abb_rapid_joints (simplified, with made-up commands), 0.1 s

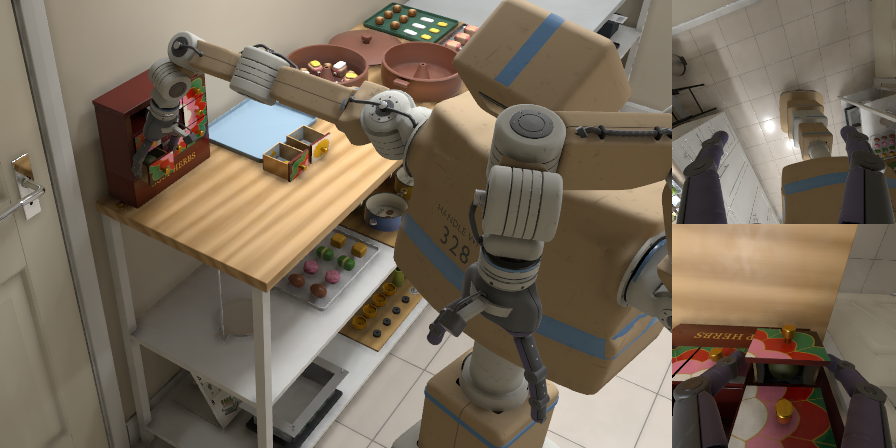R joints 59 81 -19 4 -66 -36 -20, 164 -852 110, 8 -28 -96, 97 26 0, 89, tips 0 -53 146, 0 52 147. L joints 162 -2 -146 77 -70 80 -126, 364 187 458, 0 0 -100, 0 -100 0, 126, tips 0 75 146, 0 -74 147. Torso joints 587. Base. Camera 927 516 1158, -55 -56 -62, -74 68 4
T_ROB_R: MoveAbsJ [58.8,80.8,-18.9,3.7,-65.8,-35.9,-19.5], v10, fine, tool0;
T_ROB_R: g_MoveTo 88.5;
T_ROB_R: Set_thumb [0.0,-52.6,145.8];
T_ROB_R: Set_index [0.0,52.5,146.8];
T_ROB_L: MoveAbsJ [161.7,-1.7,-145.9,76.7,-69.7,80.5,-126.4], v10, fine, tool0;
T_ROB_L: g_MoveTo 126.1;
T_ROB_L: Set_thumb [0.0,74.5,146.0];
T_ROB_L: Set_index [0.0,-74.1,146.5];
Set_torso [587.4];
Set_base [0.0,0.0,0.0];

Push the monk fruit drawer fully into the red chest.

T_ROB_R: MoveAbsJ [55.2,81.9,-23.4,8.3,-68.0,-29.8,-12.8], v200, fine, tool0;
T_ROB_R: g_MoveTo 88.2;
T_ROB_R: Set_thumb [0.0,-53.3,145.6];
T_ROB_R: Set_index [0.0,52.0,146.8];
Set_base [0.0,-0.1,0.0];
